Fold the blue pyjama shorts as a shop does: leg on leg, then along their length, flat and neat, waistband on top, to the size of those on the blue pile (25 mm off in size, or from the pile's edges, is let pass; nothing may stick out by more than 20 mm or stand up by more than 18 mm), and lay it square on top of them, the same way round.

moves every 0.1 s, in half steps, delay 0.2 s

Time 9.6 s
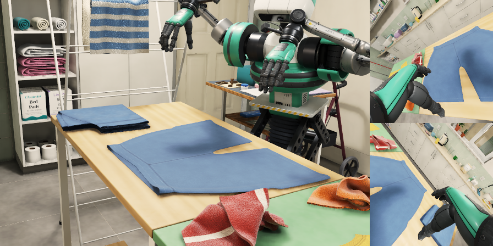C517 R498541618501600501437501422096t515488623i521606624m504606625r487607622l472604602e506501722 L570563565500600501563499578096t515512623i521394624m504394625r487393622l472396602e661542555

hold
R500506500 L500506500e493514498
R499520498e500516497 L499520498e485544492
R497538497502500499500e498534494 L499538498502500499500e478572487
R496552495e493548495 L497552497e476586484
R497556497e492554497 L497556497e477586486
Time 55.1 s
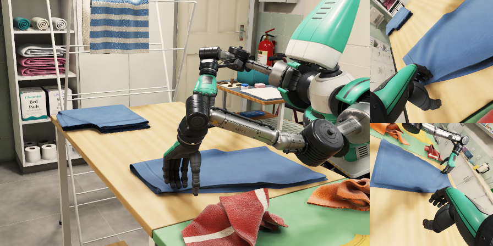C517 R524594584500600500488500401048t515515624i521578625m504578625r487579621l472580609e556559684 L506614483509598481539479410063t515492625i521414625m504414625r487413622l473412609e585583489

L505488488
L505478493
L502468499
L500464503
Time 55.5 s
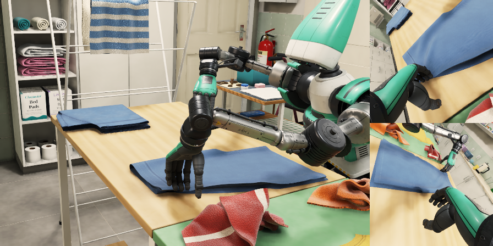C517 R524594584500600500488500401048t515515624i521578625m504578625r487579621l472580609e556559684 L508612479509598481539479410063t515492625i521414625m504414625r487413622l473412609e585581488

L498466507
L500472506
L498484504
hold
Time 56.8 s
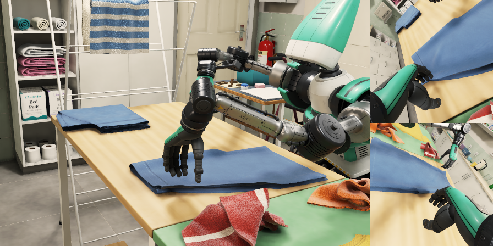C517 R520595579501600500481500402048t515515624i521578625m504578625r487579621l472580609e553558679 L506604482509598484552481417058t515489625i521416625m504416625r487414622l473413609e586580487

R473508463499516498500 L488500511504466505500r500501500e518514484
R471506464499516498500 L486500512507466505500r500502500l500501500
R470506463499516498500e490492464 L488500513507464505500t500495500i500503500m500501500r500501500l500501500
R470506460499518498500e490488458 L488500513507464505500t500499500i500502500m500502500r500502500l500502500
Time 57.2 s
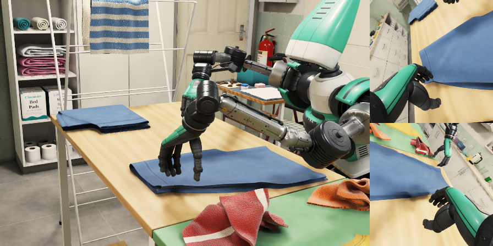C517 R514596571503600499470500405048t515515624i521578625m504578625r487579621l472581609e550557672 L503604484510599489571486431058t515490624i521417625m504416625r487416622l473414609e589583485

R470506460497518500500 L488500513505462506500t500493500i500504500r500501500l500501500
R470508460497518500500 L488502513505462506500t499500500i500501500m500502500r500502500l500501500
R469508461499516498500 L488500513507464505500t500501500r500501500
R469506461499516498500 L488500513507464505500t500502500m500502500r500501500l500501500
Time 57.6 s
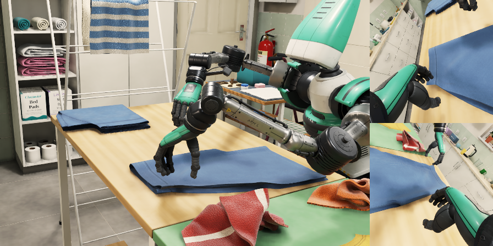C517 R508598563504600498458499409048t515515624i521578625m504578625r487579621l472581609e548556663 L500605487508600496587491452052t515485625i521420625m504418625r487417622l473416609e593587483

R470506463499518498500 L489500512505464503500r500501500
R473506463499518498500 L491498514504464505500m500501500r500502500l500502500
R473506463499516498500 L491500514504466505500t500495500i500503500m500501500l500501500
R473506466498514501500e499498456 L489502512505468503500t500500499i501500500l500501500
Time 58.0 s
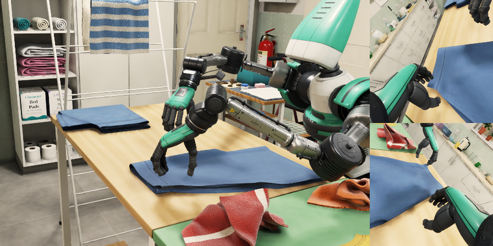C517 R501599554506600497447500415048t515515624i521578625m504578625r487579621l472581609e546556652 L498605490505600502597495477052t515487625i521420625m504420625r488419622l473417609e594590482

R474506467498514501500e500494455 L488500511505470503500t500494500i500503500m500502500
R477504470499514498500 L491500511504472505500t500499500i500501500m500501500r500501500l500501500
R479502470499512498500 L494500511504472505500t500501500i500501500
R483504475500510500500 L495500510503476503500t500502500
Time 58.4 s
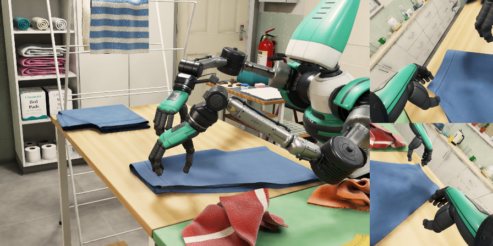C517 R495601547506600495438500422048t515515624i521578625m504578625r487579621l472581609e546556643 L495605493501600506600499500047t515483624i521421625m504421625r488420622l473418609e595591482

R490502485498506501500 L495500507501486502500
hold
hold
hold
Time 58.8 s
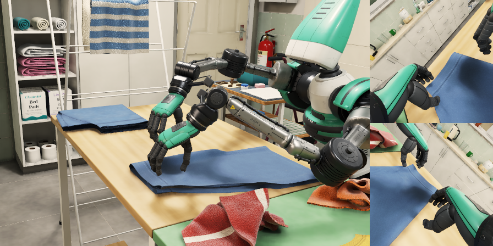C517 R492601543506600494433500426048t515515624i521578625m504578625r487579621l472581609e546557638 L494605494498600508599500514048t515485624i521422625m504421625r488421622l473419609e595592482

hold
hold
R500500503 L500498503
R498500507500502500500 L497498505500502500500 B500500502
R498500513 L494498511 B500500505
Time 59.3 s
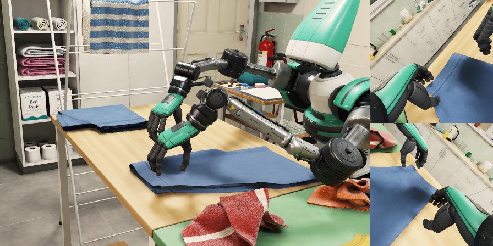C517 R492601543506600494433500426048t515515624i521578625m504578625r487579621l472581609e546557638 L494605494499600508599500514048t515485624i521422625m504421625r488421622l473419609e595592482

R496498517500504500500 L490498516500504500500 B500500508
R493498522500504500500 L487498522500504500500 B500499510
R491498526500504500500 L482500529500506500500 B500499513
R489498533500506500500 L479500534500506500500 B500499515
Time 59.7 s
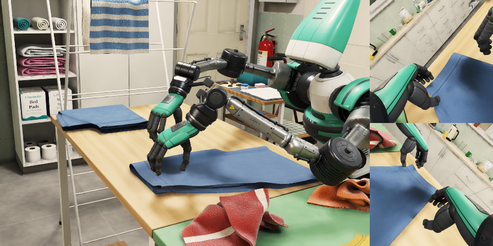C517 R492602543506600494433500426048t515515624i521578625m504578625r487579621l472581609e545557639 L494605495499600508599500513048t515485624i521422625m504421625r488421622l473419609e595592483

R488498537500508500500 L478498535500506500500 B500500517
R489500539502508499500 L475498538501506502500 B500500518
R487500543502508499500e501490531 L473498542501508502500 B500499520
R485498547500508500500 L471500546500510500500 B501499521
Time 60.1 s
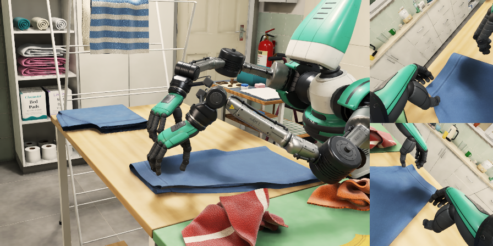C517 R492602543506600494433500426048t515515624i521578625m504578625r487579621l472581609e543556640 L494605495499600508599500514048t515485624i521422625m504421625r488421622l473419609e595591484

R485498550500508500500 L470498550500510500500e473488524 B501499522
R484498551500508500500 L468498552500508500500 B500499523
R485498550500510500500 L470500550498508501500 B500499524
R486498554500510500500 L469498553498510501500 B500499524
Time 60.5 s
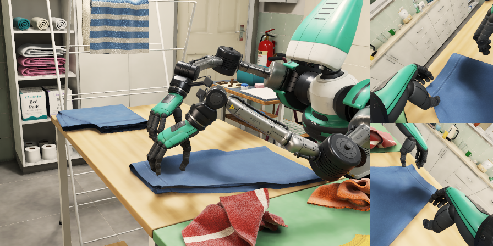C517 R492602543507600494433500426048t515515624i521578625m504578625r487579621l472581609e540555642 L493605495499600509599500513048t515485624i521422625m504421625r488421622l473419609e596589486

R485500553500510500500 L468498552500510500500 B500499524
R482502553500508500500 L467500550500510500500 B500499524
R484500551500508500500e504492539 L470498550500508500500 B501499523
R485498547502508499500e505492533 L471498549501508502500 B500499522
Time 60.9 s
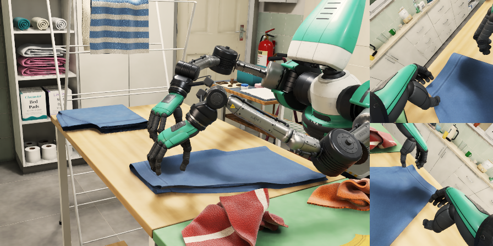C517 R492602543506600494433499426048t515515624i521578625m504578625r487579621l472581609e537555644 L494605495499600508599500513048t515485624i521422625m504421625r488421622l473419609e597588489

R487498546502508499500 L471498546501508502500 B500499521
R488498545500508500500 L473498542500508500500 B500499520
R487500540500508500500 L476500539498508501500 B500500519
R488500535500506500500 L478500535498506501500 B500500517
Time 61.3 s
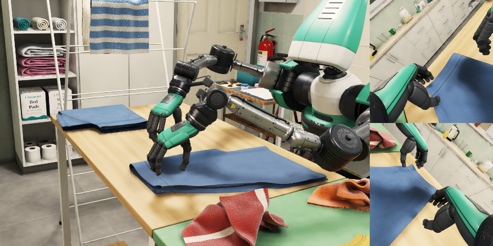C517 R492601543507600494433500426048t515515624i521578625m504578625r487579621l472581609e534554645 L494605495499600509599500514048t515485624i521422625m504421625r488421622l473419609e598585492

R491498529500506500500 L481498530500506500500 B500499515
R492498528500506500500 L484496527 B501499512
R493500525 L486500523500504500500 B500500510
R496500517500502500500 L488500516 B500500508
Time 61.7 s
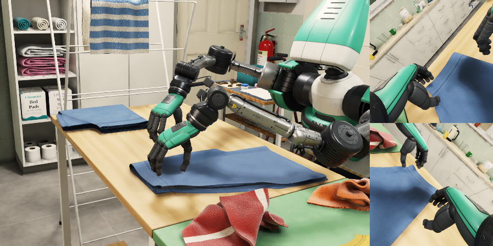C517 R492601542506600494433500426048t515515624i521578625m504578625r487579621l472581609e533555645 L494605494499600508599500514048t515485624i521422625m504421625r488421622l473419609e598584495

R499498508 L494500508500502500500 B500500506
R500496506501502502500 L500496506
L500500503
hold
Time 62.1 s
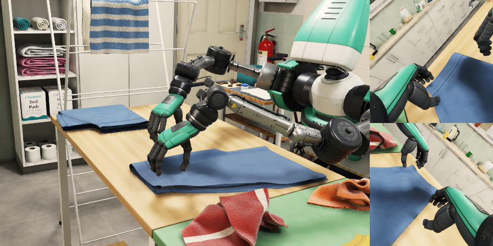C517 R493601542506600494433500425048t515515624i521578625m504578625r487579621l472581609e532555645 L494605494499600508599500514048t515485624i521422625m504421625r488421622l473419609e599583496

hold
R499500498
R488502486
R475506471
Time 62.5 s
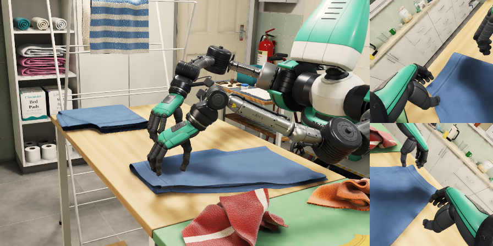C517 R492602543506600494433500426048t515515624i521578625m504578625r487579621l472581609e532555645 L494605494499600508599500514048t515485624i521422625m504421625r488421622l473419609e599583496

R467510460
R462512456
R461512455500498500500
R462510456
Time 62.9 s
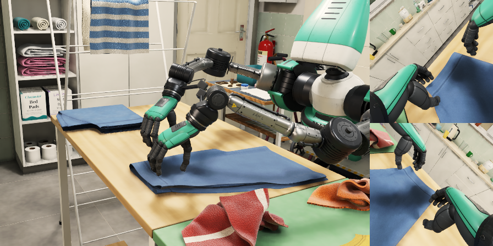C517 R486603535507600495433500426048t515515624i521578625m504578625r487579621l472581609e531557635 L494605494499600508599500514048t515485624i521422625m504421625r488421622l473419609e599583496

R464510459
R470510465
R484506479
hold
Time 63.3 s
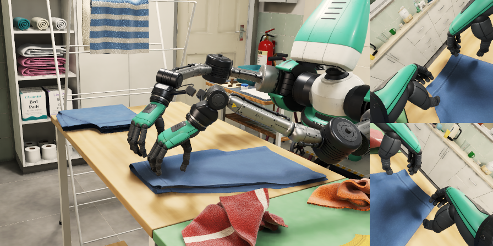C517 R478606526507600495434501425048t515515624i521578625m504578625r487579621l472581609e531561622 L494605494499600508599500514048t515485624i521422625m504421625r488421622l473419609e599583496

hold
hold
R500498500
hold
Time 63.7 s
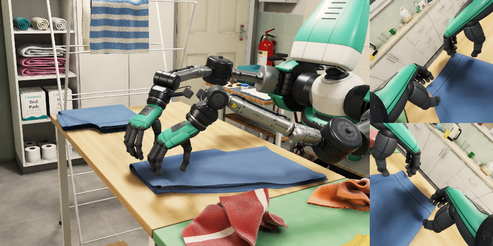C517 R477606525507600494434500425048t515515624i521578625m504578625r487579621l472581609e531561621 L494605494499600508599500514048t515485624i521422625m504421625r488421622l473419609e599583496

R500502497e503492497 L500504500
R500508494498500501500e502494496 L500510497498500501500
R499514493498500504500e499504496 L498518494
R502520493 L498522494500498503500
R500520494500500503500 L499522496498498504500
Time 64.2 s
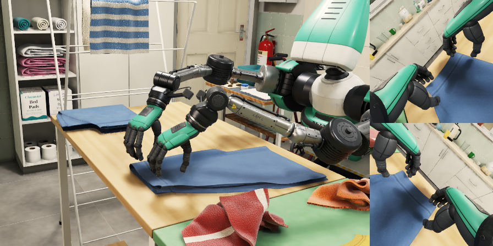C517 R477607525506600494434499425048t515515624i521578625m504578625r487579621l472581609e531561620 L494607494498600508599500514048t515485624i521422625m504421625r488421622l473419609e599584495

R500522497500500503500 L500524497
R502520499 L500522500
R501518502 L500520500
R500512500 L500514500
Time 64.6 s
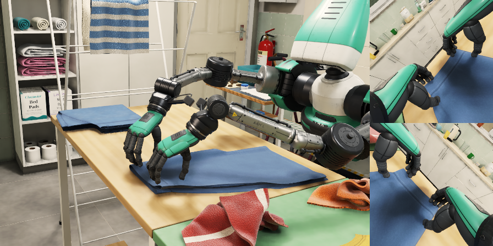C517 R477612523504600494434498425048t515515624i521578625m504578625r487579621l472581609e531563620 L493612493497600507599502515048t515485624i521422625m504421625r488421622l473419609e600588495

hold
hold
hold
Rt501500500
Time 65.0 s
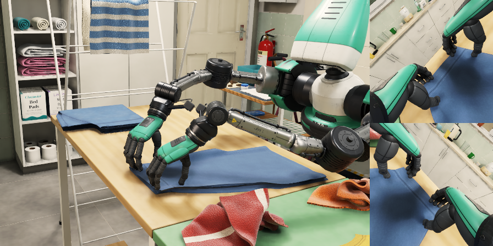C517 R477614523504600494434498425048t514515624i521578625m504578625r487579621l472581609e531564620 L493615493497600507599502515048t515485624i521422625m504421625r488421622l473419609e600589495

hold
R501502502 L500502500
R501506502 L500504500
R500508500 L501506502
R500508500 L501506502
R502508499m500501500 L500508500
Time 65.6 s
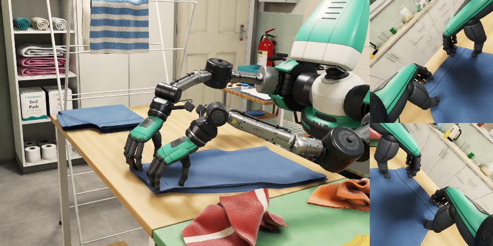C517 R477615523504600493434497425048t515515624i521578625m504578625r487579621l472581609e531564620 L493615493497600507599502515048t515485624i521422625m504421625r488421622l473419609e601589495

L499508498
R500508500m501501500 L498508501
hold
Rt501499501i499500501 L500506500i500499500
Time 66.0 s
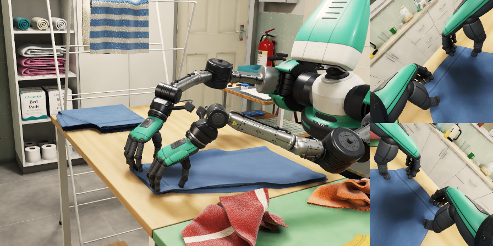C517 R477615523504600493434497425048t515516624i521578625m504578625r487579621l472581609e531564620 L493616493496600507599503515048t515485624i521422625m504421625r488421622l473419609e601590495

L500508500
R500510500 Lt500501500
hold
R500510500
Rm499501500
Ri500500499 Lt501501500m500501500
R499508498t501498500m499500500
hold
Ri501500500 Lt501501501
R500508500
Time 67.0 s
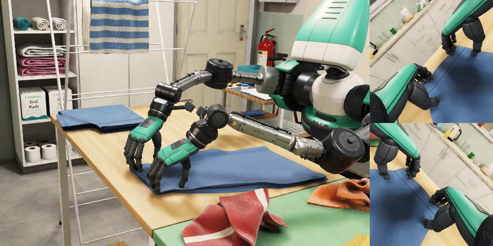C517 R477615523504600494434498425048t515515625i521578625m503579625r487579621l472581609e531564620 L493616493496600507599503515048t515485624i521422625m504421625r488421622l473419609e601590495

Lm500500501
Rt501501500i500498500m500498500r500498500l500499500 Lt500499500i500502500m500502501r500502500l500502500
R501508502t501508499i500496500r500495500l500495500 L501508502t501491499i500504500m500502500r500506500l500506500
R504510502t502518497i499491499m501496499r500495500 Lt501481497i500510499m500505499r500506500l500506500
R504508502t503530492i499485497m501492498r500496500l500495500 L504508502t503469492i500516497m500509498r500505500l500505500
R503508500t504535489i499481496m501490498r500496500l500496500 L504508502t503467488i499519495m500511497r500505500l500504500
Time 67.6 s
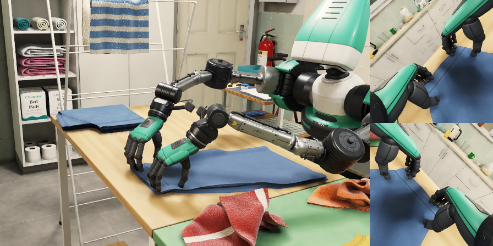C517 R478615524504600493434498425041t515520624i521575625m504576625r487575621l472577609e531564620 L494616493496600507599503515039t515478624i521425625m504423625r488425622l473424609e601590495

R503506500t502525491m500490498r500495500l500495500 L504508502t502480493i499514497m500510499r500507500l500506500
R504506505t500508498m500493499r500493500l500493500 L506506500t500495499i500507499r500506500l500506500
R505506506t499496504i500496500m500496501r500493500l500493500 L507506499t499505503i500502501m500502501r500503500l500503500
R504508505t499493504i500497500m500498501 L506508500t498514506i500497502m500500501r500500499
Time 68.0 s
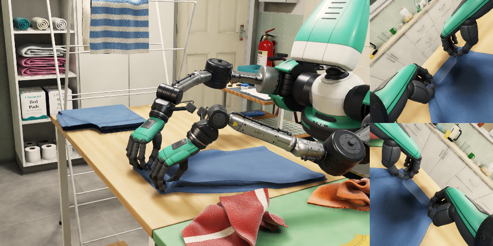C517 R479615524504600493434497425001t518549616i520563623m504566623r488569621l472571609e531564621 L494617494496600507599503514002t517453617i521438623m504433624r488432622l473430609e602591494

R504508505t499490504i500499501m500500501r500498500l500499500 L506510500t498520507i500494502m500499502r500498500l500498500
R504510505t498487504i500502501m500501501r500501500l500501500 L506510500t498517505i500495501m500501501r500501500l500501500
R504510505t498485504i501504501r500502500l500503500 L507510502t499512503i501496501m500502501r500501500l500501500
R504512505t498489503i501502501m499500501r500501500l501500500 Lt499504501i500499501r500503500l500503500
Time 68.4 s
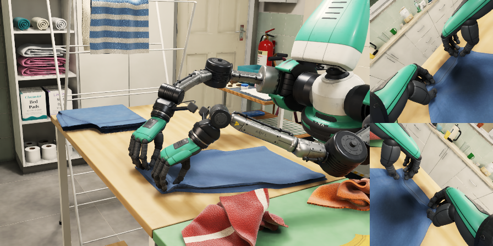C517 R480615524503600493434497425009t517540621i520562624m505566624r488565622l472567609e530564622 L495616494495600507599504514020t515469624i521435625m504431625r488431622l472430609e602592493

R505512503t499496502m500501501r500496500l500496500 L504512502t500497500m500501500r500505500l500504500
R505512503t500505499i500496499m500498499 L506512500t501486497i500505499m500503499l500504500
R505512503t501517494i500490497m500495498l500497500 L507510502t503475491i500511496m500507498r500504500l500503500
R505512503t503527487i499484494m500491497 Lt504466484i499518493m500510497r500503500l500502500
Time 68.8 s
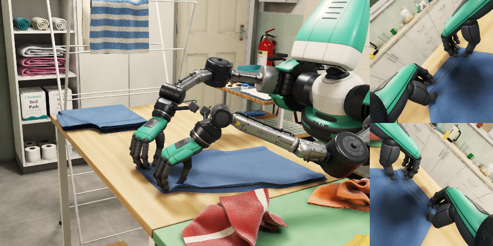C517 R480615525503600493434496425013t516537622i521564625m504567625r487563622l472564609e530563623 L496616495495600507599504515019t515468624i521436625m504432625r488436622l472435609e603592493

R505510503t503524488i499485495 L506510500m500510497l500502500
R504508505i499486495m500493498r500499500l500499500 L506508500t503479489i499514495r500502500
R504508505t503518491i499485495r500498500l500498500 L506510500t503480489i500515495l500502500
R504510505i499484494m500494498r500497500l500497500 L506510500t503479489i500516494m500506498r500502500l500502500
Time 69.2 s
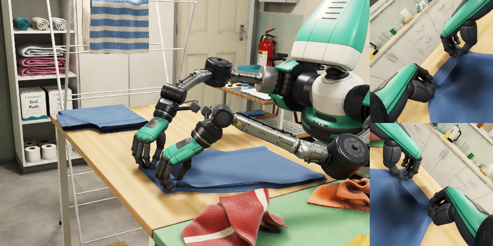C517 R481615525503600493434497425000t516548618i521561624m504561623r488561621l472563609e530563624 L497617496496600507599503514000t516453619i520440624m504438623r487439622l472437609e604593492

R504510505t503518490i500483494m500494498 L507510502i500517494m500507498r500503500l500502500
R505510506t503519490i500482494r500498500l500498500 L507510502i499518494l500502500
Rm500494498 L506510500t503479488
R504512505t503519489i499482493m500494498r500498500l500499500 L506510500t503478488m501508498r500502499
